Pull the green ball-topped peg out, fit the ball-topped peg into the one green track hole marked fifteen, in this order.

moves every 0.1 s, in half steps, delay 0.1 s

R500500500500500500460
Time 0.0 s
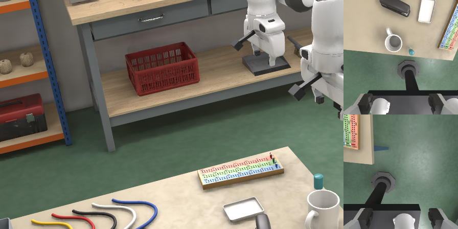C529 R551700673500600500464500593080e655612720 L574681551500600500464500593080e694619554

R500502488500494500460
R499506471500486500460
R497512451500476500500
R494516436500470500460
R495518431500466500466
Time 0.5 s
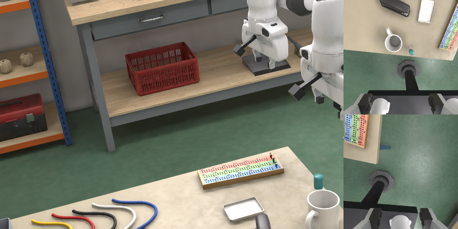C529 R550701666500600500451500587043e652613719 L574681551500600500464500593080e694619554

R496520430500464500500
R495522431500464500500
R496526430499466502500
R495526431499466502500
R496528432500466500500
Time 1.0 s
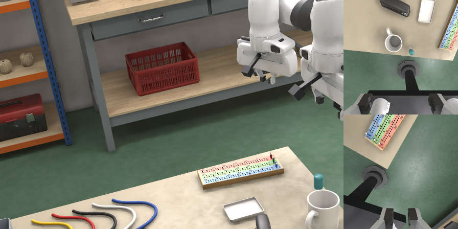C529 R549708646500600500425500566020e642615712 L574681551500600500463500593080e694619554

R494532436500466500500
R496536437497466501500
R496538437497466501500
R497542440500466500500
R496546444500466500500
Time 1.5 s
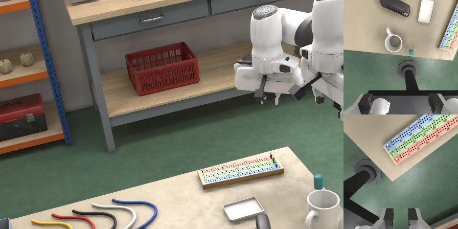C529 R548717629500600500407500537020e632620703 L574681551500600500464500593080e694619554

R495548446499464502500
R495552450499464502500
R497556454499466502500
R499560460497466501500
R498562464498466499500
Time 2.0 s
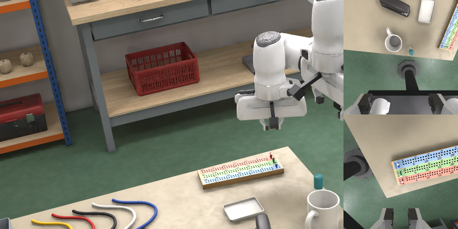C529 R547731615500600500400500504020e621629695 L574681551500600500464500593080e694619554

R497556475500472500500
R499544483499478502500
R499526490499486502500
hold
R500502500
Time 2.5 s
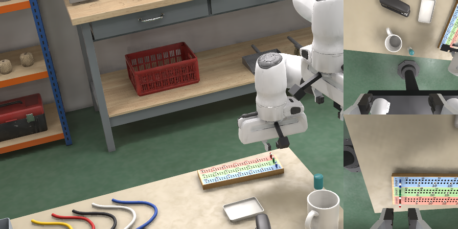C529 R546743609500600500402500482020e614636690 L574681551500600500464500593080e694619554

hold
hold
R500520500
R502550501
R502564501
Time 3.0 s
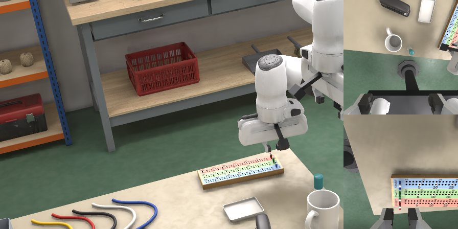C529 R546746609500600500402500483020e614637689 L574681551500600500464500593080e694619554

R502552501
R501530498
R500518500
R499508502
hold
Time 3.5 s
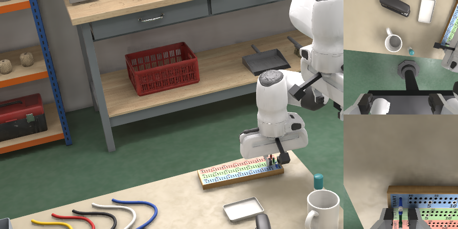C529 R547756609500600500402500483020e610642686 L574681551500600500464500593080e694619554

hold
R500500500500502500480
hold
hold
hold
hold
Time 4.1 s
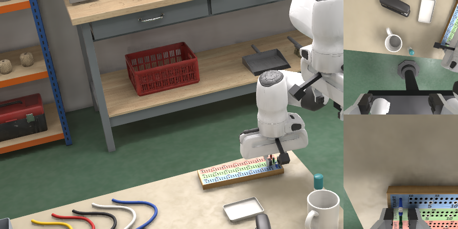C529 R547757609500600500401500483020e610642686 L574681551500600500464500593080e694619554

hold
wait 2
R500496500
R500494500
R500492500
R500490500
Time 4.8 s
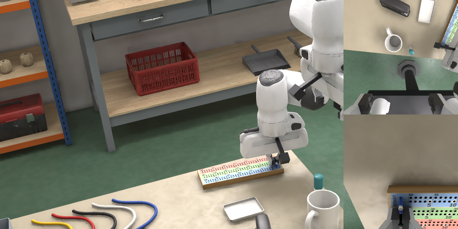C529 R547756609500600500401500483003e610642686 L574681551500600500464500593080e694619554

R500486500
R500484500
R500482500
R500480500
R500484500
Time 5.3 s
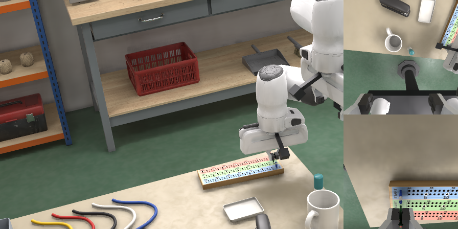C529 R547752609500600500401500484003e612640687 L574681551500600500464500593080e694619554

hold
hold
hold
R470500496
R436502494
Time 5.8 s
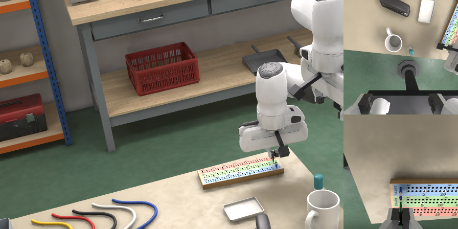C529 R546750609500600500401500483003e612639688 L574681551500600500464500593080e694619554

R410504495
R403504490
R410506490
R430510493499500502500
R458510496
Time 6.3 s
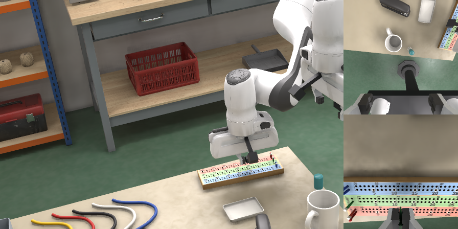C529 R523752607501600501401501483003e602653684 L574681551500600500463500593080e694619554

R480508498
hold
hold
R501502498
hold
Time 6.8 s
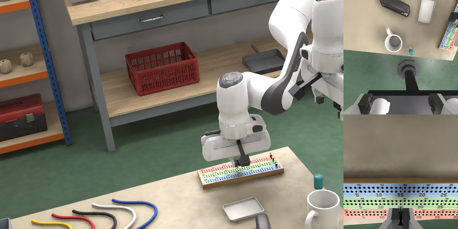C529 R519753606500600500401500483003e600658683 L574681551500600500464500593080e694619554

hold
hold
R500504500
R500508500
R500512500
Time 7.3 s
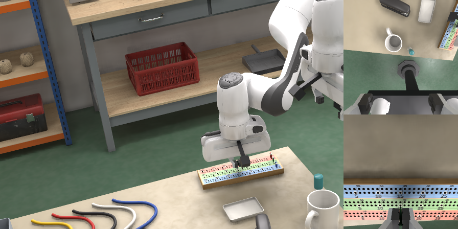C529 R519754606500600500401500483003e600658683 L574681551500600500464500593080e694619554

R500512500
R500514500
R500514500
R500512500
hold
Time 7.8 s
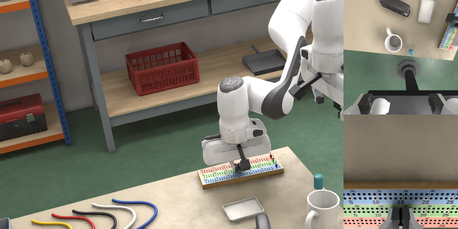C529 R519757606500600500401500483003e599660683 L574681551500600500464500593080e694619554

R500502500
hold
hold
R500502500500500500516
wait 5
R500484500500500500540
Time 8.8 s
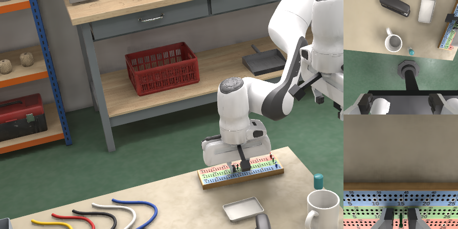C529 R519757606500600500401500483019e599660682 L574681551500600500464500593080e694619554

R500462500500500500540
R498432499500500500539
R500408500
R500400500
R500406500
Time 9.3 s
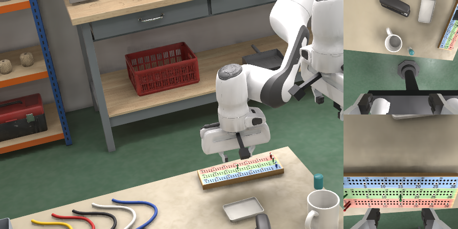C529 R519744606500600500401500483059e602654684 L574681551500600500464500593080e694619554

R500434500
R500470500
hold
hold
R500500500
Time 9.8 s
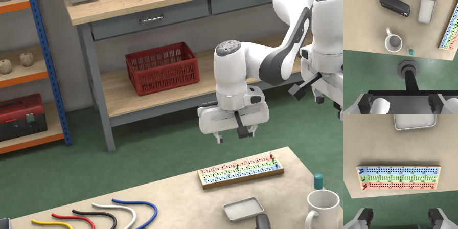C529 R519729606500600500401500483079e604649686 L574681551500600500464500593080e694619554

hold
hold
hold
hold
hold
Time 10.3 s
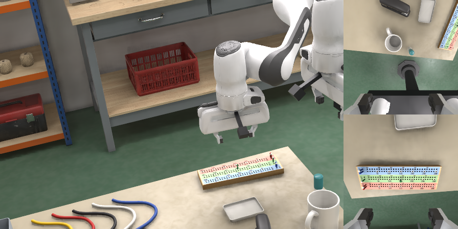C529 R519729606500600500401500483079e604649686 L574681551500600500464500593080e694619554

hold
hold
hold
hold
hold
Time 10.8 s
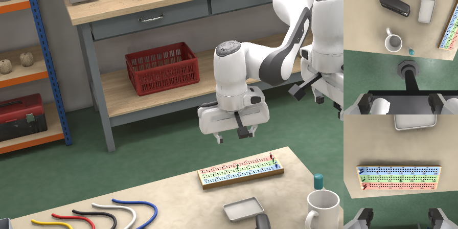C529 R519729606500600500401500483079e604649686 L574681551500600500464500593080e694619554

done
